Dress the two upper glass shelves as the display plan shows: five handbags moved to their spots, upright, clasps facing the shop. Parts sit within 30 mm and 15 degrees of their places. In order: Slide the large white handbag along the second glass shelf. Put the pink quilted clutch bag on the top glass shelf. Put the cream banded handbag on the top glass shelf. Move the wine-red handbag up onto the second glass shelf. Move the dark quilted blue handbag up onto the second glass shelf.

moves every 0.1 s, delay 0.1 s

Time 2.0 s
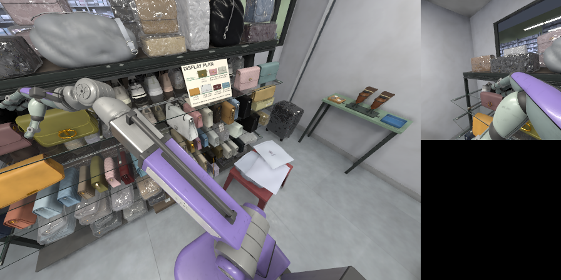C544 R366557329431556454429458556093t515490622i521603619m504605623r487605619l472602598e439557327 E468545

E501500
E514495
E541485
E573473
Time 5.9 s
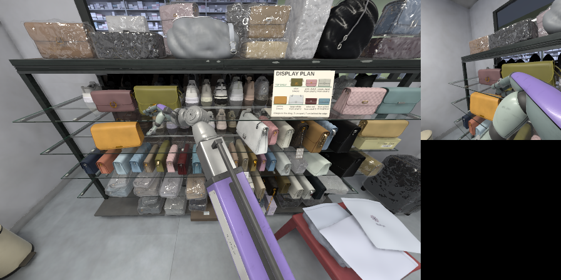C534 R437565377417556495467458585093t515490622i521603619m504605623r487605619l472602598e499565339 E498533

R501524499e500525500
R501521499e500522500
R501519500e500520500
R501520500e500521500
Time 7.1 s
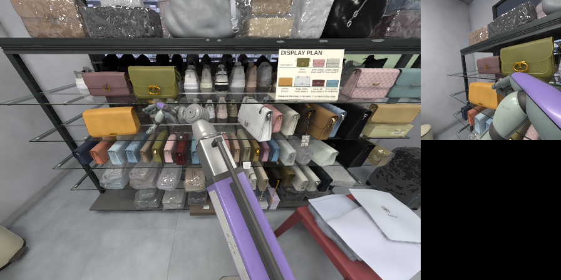C534 R441562374417556495467458584093t515490622i521603619m504605623r487605619l472602598e503562336 E498533

hold
hold
R510500501499502500500
R521501502499503500500
R537502504498506501500
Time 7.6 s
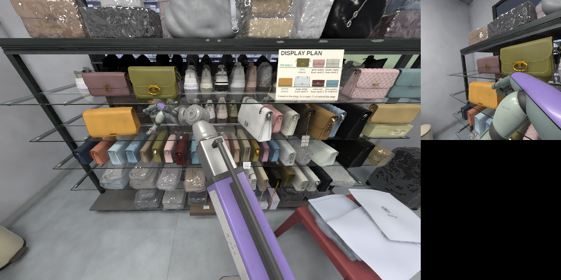C534 R443563375417556496468459585093t515490622i521603619m504605623r487605619l472602598e506563336 E498533

R547503505497507501500
R555503506496509501500
R559504507496510501500
R561504507496510501500
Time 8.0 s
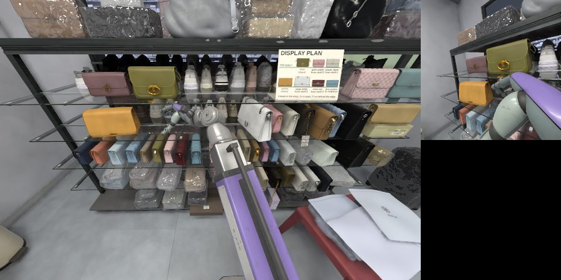C534 R461564377416554502477462590093t515490622i521603619m504605623r487605619l472602598e521565332 E498533

R561505507496510501500
R561504507496510501500
R560504507496511501500
R561504507496511501500
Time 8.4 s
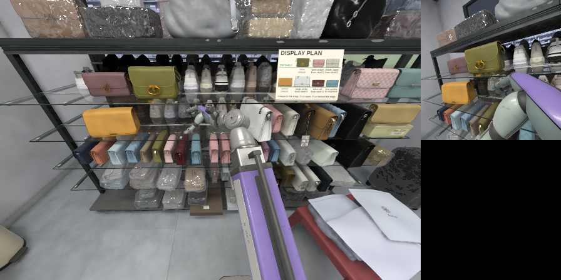C534 R482566380416553510489466593093t515490622i521603619m504605623r487605619l472602598e533566330 E498533

R561505506496511501500
R561505506496510501500
R560504506496511502500t500501500r500499500
R560504506497511502500i500499500m500499500
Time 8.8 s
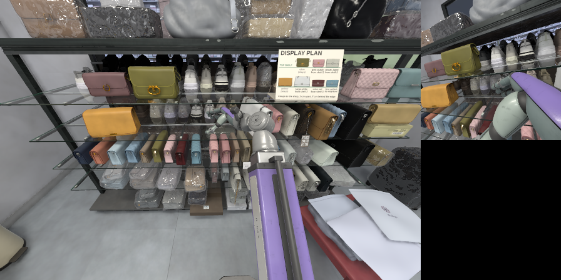C534 R508568383417552520505471596093t515490622i521603619m504605623r487605619l472602598e552568327 E498533

R561505506497511502500t500501500m500498500r500499500l500499501
R561505506497511502500t500503500m500499500r500498500l500498501
R561505505497512503500t500512502i500495502m500497501r500496500l500497502
R560506504497512503500t500502500i500499501m500497500r500498500l500499501
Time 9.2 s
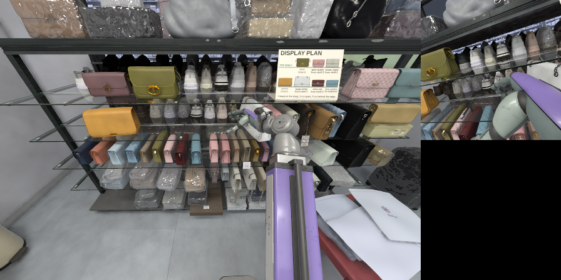C534 R532570386419550530520476595093t515493622i521602619m504604623r488603620l472600599e566569324 E498533

R561506504498512503500t500502500i500498501m500496500r500497500l500499501
R561506503498513503500t500499499i500498501m500497500r500497500l500498501
R561507502499513504500t500504500m500499500
R560508501500514504500t501516501i500492502m500496500
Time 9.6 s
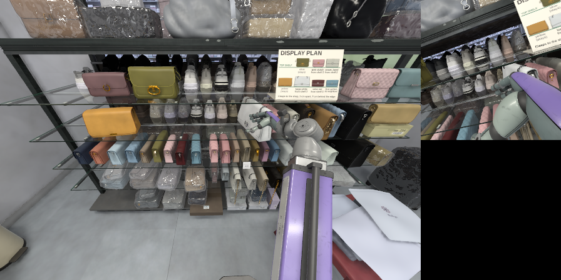C534 R555572387422547542536480591087t515497622i521599621m504599623r488599620l472598601e580572321 E498533

R560508500500514504500t500500499i500499501m500498500
R560508499501514504500t500496499
R560508498501514504500
R559509497502515503500
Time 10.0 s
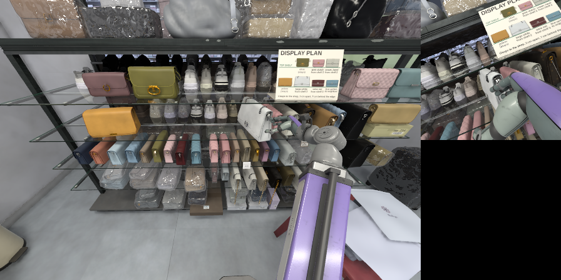C534 R579575388428542555553482583082t515500622i521596621m504597623r488598620l472597601e592576318 E498533

R559509497502516503500
R559510496503516503500
R558510495504516503500
R559510494504516502500
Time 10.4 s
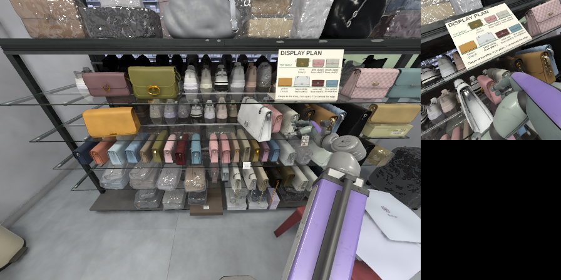C534 R599578387437538568567482572084t515498622i521597621m504597623r488598620l472597601e599579315 E498533

R558510493504516502500
R558510493504516502500
R557510492505517502500
R558511492505517502500
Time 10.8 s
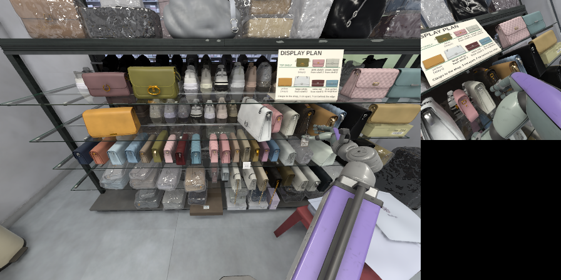C534 R622582384452532581581481555084t515498622i521597621m504597623r488598620l472597601e609585311 E498533

R557511491505517501500
R554510492504515501500
R549509492504514501500
R538507494503511500500
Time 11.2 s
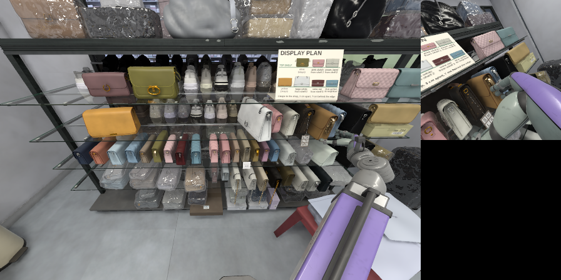C534 R647586381471525592592480534085t515498622i521597621m504597623r488598620l472597601e620592309 E498533

R526505496502508500500
R514502498501505500500
hold
hold
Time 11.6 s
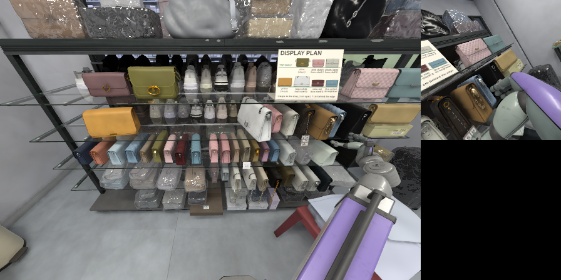C534 R657588380480522595595479525085t515498622i521597621m504597623r488598620l472597601e623594309 E498533

hold
B500501499
B500506499
B500517500
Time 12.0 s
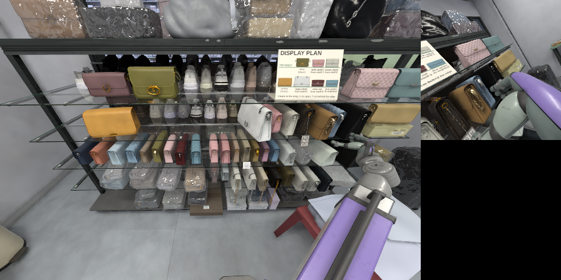C534 R657588379480522595595479524085t515498622i521597621m504597623r488598620l472597601e622594309 E498533

B500529500
B500540500
B501550500
B501558500
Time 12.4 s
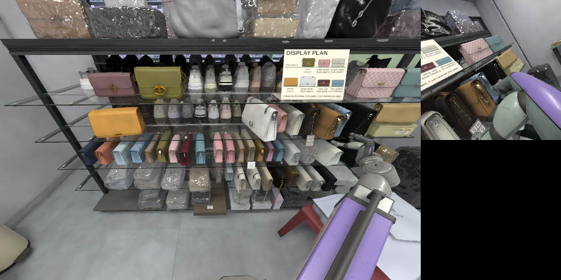C533 R645587385479522595594480526085t515498622i521597621m504597623r488598620l472597601e609593315 E498533

B501563500
B500565500
B500565500
B500564500
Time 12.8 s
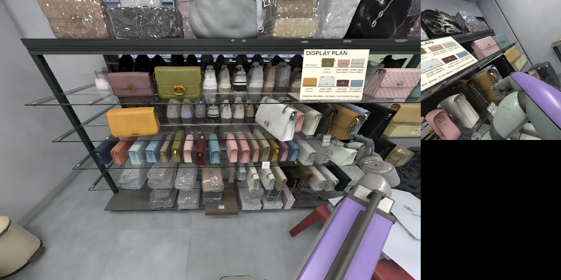C533 R647586386479522595594479525085t515498622i521597621m504597623r488598620l472597601e614592315 E498533

B501559500
B501552500
B500543500
B500533500
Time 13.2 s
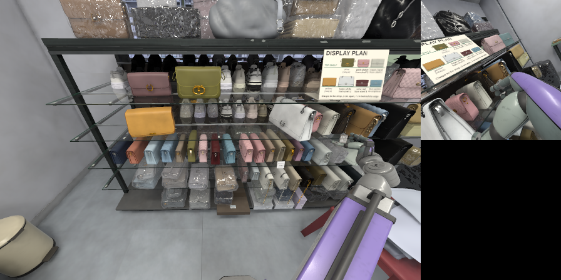C533 R648586384480522595595479525085t515498622i521597621m504597623r488598620l472597601e612592314 E498533

B500520500
B502508500
B510501500
B525499500
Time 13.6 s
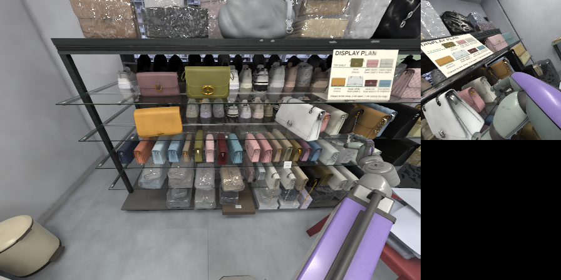C533 R651590386480522595595479525085t515498622i521597621m504597623r488598620l472597601e618596316 E498533

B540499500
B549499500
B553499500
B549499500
